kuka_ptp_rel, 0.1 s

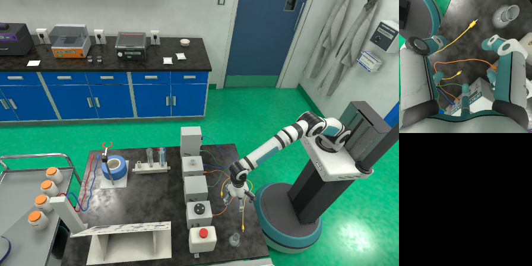R joints -20 54 64 7 69 36, 661 251 197, -17 5 -98, 93 -32 -18, 109, tips 0 -66 146, 57 -18 146, 36 49 147, -35 49 147, -57 -18 146. Torso joints 727. Base. Camera 1031 849 1330, -14 -69 -71, -99 12 8

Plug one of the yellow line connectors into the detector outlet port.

PTP_REL {A1 -1.57, A2 0.94, A3 -1.82, A4 -0.49, A5 -0.23, A6 2.02}
GRIP(90.1)
SET_thumb({thumb_x 0.0, thumb_y 2.5, thumb_z 0.0})
SET_index({index_x -3.7, index_y 1.1, index_z 0.0})
SET_middle({middle_x -2.1, middle_y -2.7, middle_z 0.0})
SET_ring({ring_x 2.1, ring_y -2.7, ring_z 0.0})
SET_little({little_x 3.2, little_y 1.2, little_z 0.0})
